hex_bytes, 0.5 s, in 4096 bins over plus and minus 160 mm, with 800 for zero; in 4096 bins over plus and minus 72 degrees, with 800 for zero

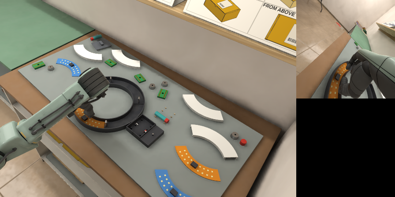R -211 684 587, 10 99 11, -74 0 67, 16, tips 22 31 129, 23 81 130, 8 52 89, -13 48 80. Base. Camera 1510, 4 72 69, 100 -5 0

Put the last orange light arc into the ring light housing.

7FD7FE7E0800800800DBF80080080080080080080080080080080080082680080B
